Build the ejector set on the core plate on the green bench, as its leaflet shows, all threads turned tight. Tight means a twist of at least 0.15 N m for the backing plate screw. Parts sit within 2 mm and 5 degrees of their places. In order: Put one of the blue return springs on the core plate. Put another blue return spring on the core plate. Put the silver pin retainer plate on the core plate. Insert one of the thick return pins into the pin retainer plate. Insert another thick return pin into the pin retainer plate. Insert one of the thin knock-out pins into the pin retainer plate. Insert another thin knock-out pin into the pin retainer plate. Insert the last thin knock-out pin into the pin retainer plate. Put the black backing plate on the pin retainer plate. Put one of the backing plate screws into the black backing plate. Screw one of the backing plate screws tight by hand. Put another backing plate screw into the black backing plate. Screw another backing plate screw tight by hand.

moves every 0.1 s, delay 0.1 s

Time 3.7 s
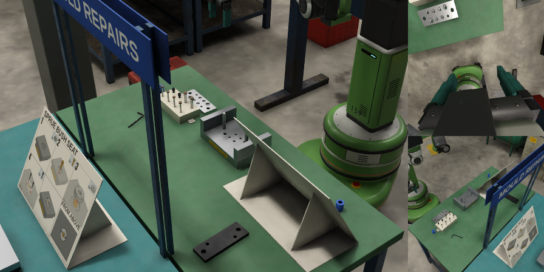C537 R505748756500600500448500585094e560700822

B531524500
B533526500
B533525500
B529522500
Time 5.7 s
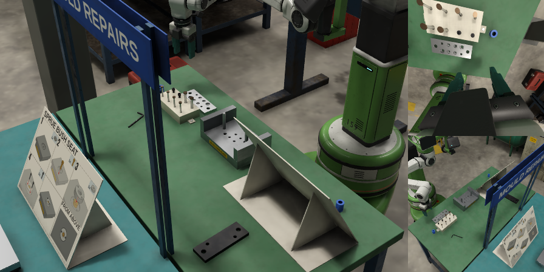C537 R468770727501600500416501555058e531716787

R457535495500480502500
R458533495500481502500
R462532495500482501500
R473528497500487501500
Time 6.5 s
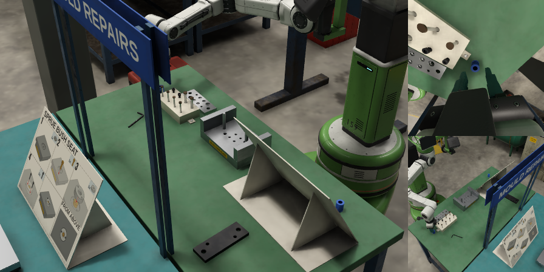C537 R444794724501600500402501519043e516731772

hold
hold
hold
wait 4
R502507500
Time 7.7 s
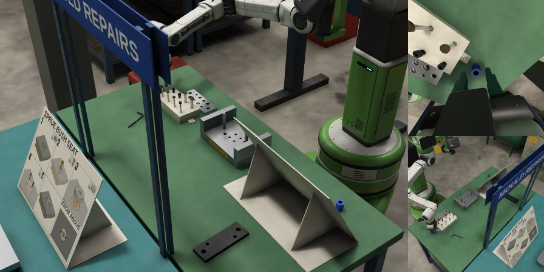C537 R445802724500600500402500519043e516734772

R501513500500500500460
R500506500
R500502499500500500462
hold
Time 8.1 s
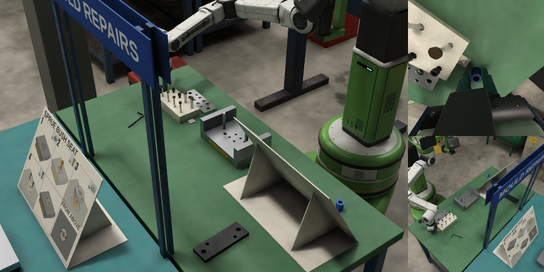C537 R445806725500600500402500519025e516738772

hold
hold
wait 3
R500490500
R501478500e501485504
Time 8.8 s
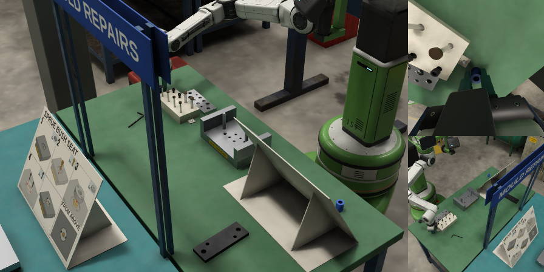C537 R445806724500600500402500519024e516738772

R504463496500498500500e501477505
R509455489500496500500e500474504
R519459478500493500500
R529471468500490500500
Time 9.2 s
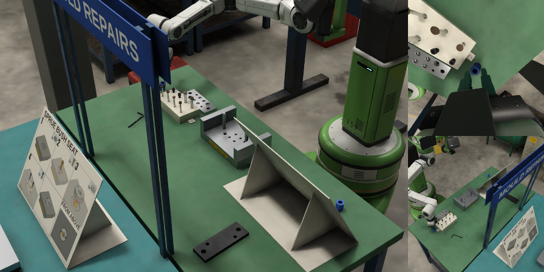C537 R448790721500600500401500515022e516729773

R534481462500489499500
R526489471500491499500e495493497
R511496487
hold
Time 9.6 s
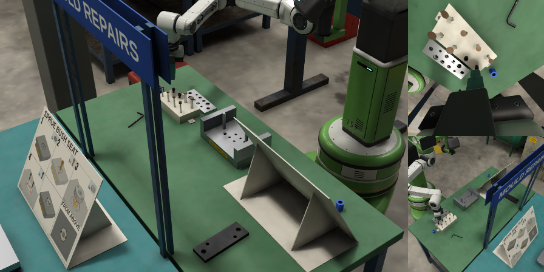C537 R459783708500600500400500501000e516725773

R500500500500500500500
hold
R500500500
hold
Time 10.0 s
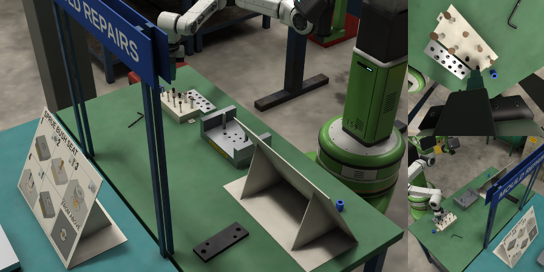C537 R459783708500600500400500501000e516725773

R498501502500500500540
R495503507500501500540
R488507515500503500540
R480511525500504500540
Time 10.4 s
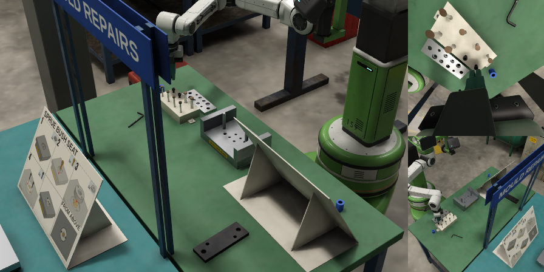C537 R457784710500600500400500502007e516725773

R475514530500505500532
R475514529500505500500e500505500
R480514524500504500500
R488515515
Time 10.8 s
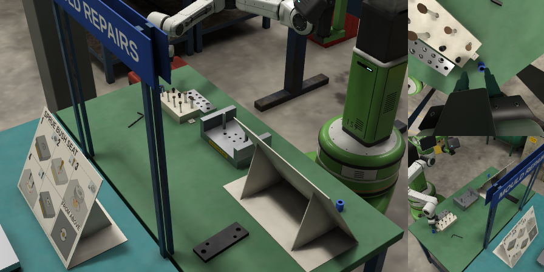C537 R447790722500600500400500509042e516728774

R494514507500502501500
R498510502
R500506501
hold
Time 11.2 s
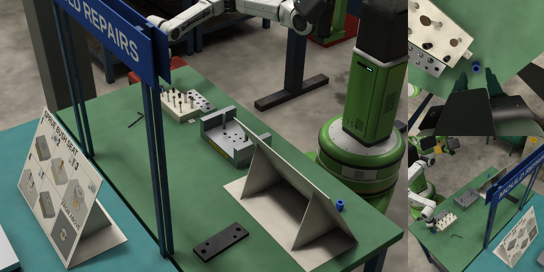C537 R445795725500600500401500511043e516731773

hold
hold
R500507500
R500514500
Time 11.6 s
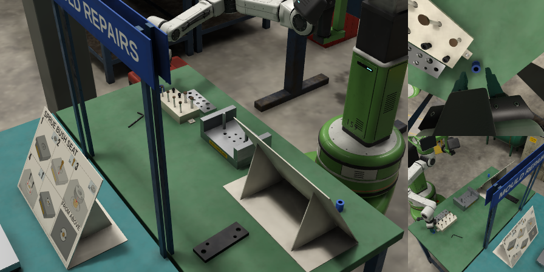C537 R445796725500600500401500511043e516732773

R500519500
R500521500500499500460
R500518500500500500460e499507497
R500512500500500500460
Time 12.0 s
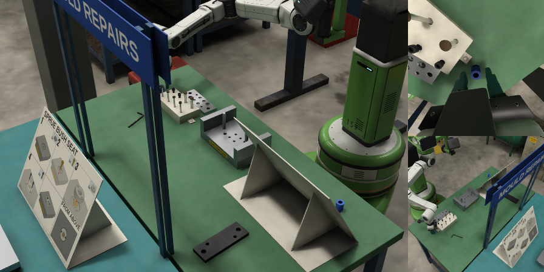C537 R445805725500600500401500510043e517737773

R500506500
R501503500500500500466
hold
R500499500
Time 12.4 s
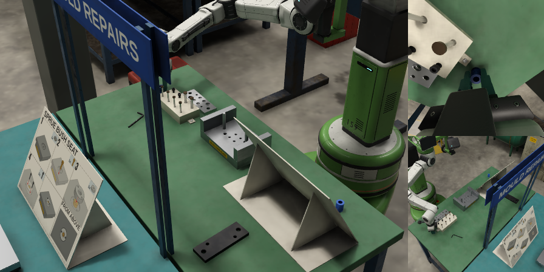C537 R445807725500600500401500511023e517738772

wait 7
R500499501
hold
hold
hold
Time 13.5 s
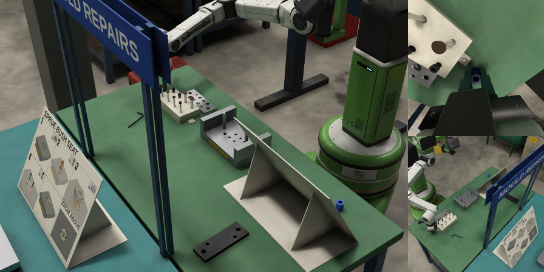C537 R445807725500600500401500511023e517738772

R500490500
R501478499
R505463495500499500500
R510455489500497500500e500475504
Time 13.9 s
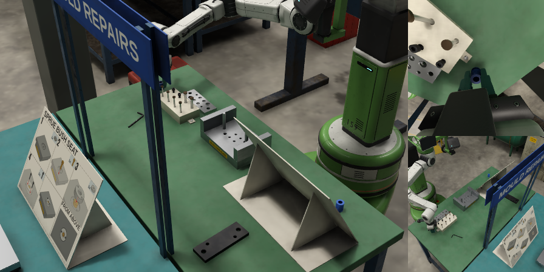C537 R445800725500600500401500511023e517735773

R519459478501494500500e499474502
R528470468500491499500e499483500
R533481461500489499500e497490497
R535486460500489499500e495492495
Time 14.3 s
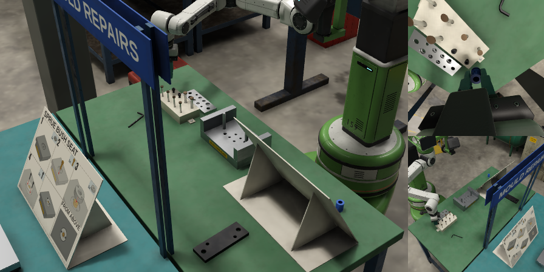C537 R454785714500600500400500500023e517726774

R536489458500488499500e494494493
R536487458500488500500e491495489
R536488458500489500500e489494486
R536489459499489499500
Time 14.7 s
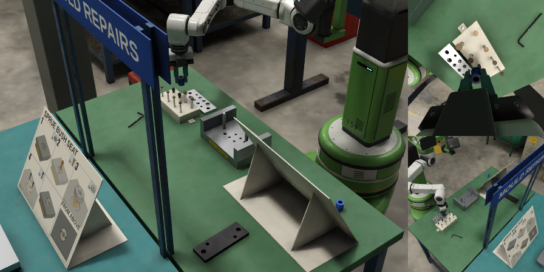C537 R469780696499600501401499483023e514723771

R536488459499488499500e487492481
R536489458500488499500e485490477
R536488458500489500500
R535488459500489500500
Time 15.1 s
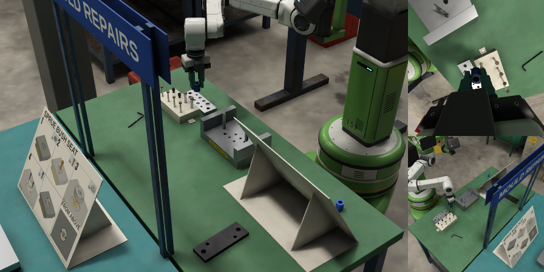C537 R485775678500600500406500466023e508720762

R535488459500488500500
R535489459500488499500e484491463
R533493461500489499500e486492464
R530500466499491500500
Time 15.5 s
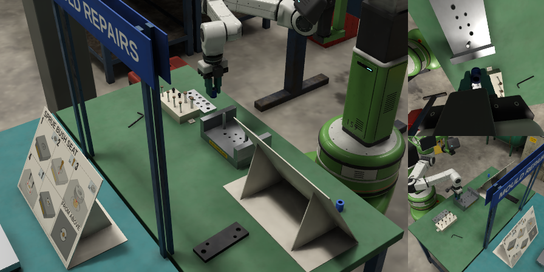C537 R499770660500600501413500451023e500716748

R520511477499494500500
R510518489500497500500
R504517496
R501510499
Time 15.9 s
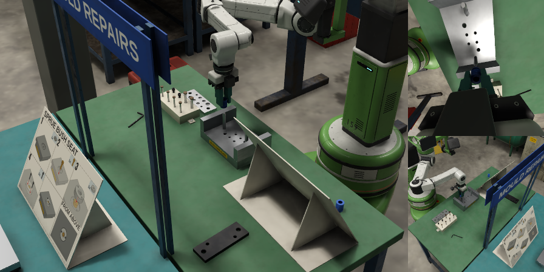C537 R507775651500600500417500444023e497718737

R500505500
hold
hold
hold
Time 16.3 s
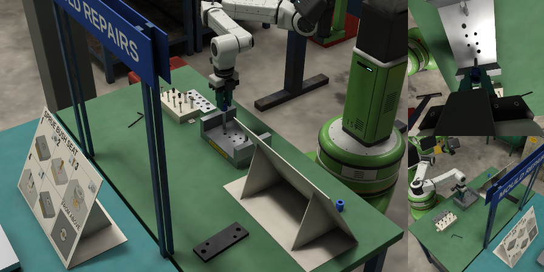C537 R507778651500600500417500444023e496720736

R500505500
R500510500
R500512500
R500513500
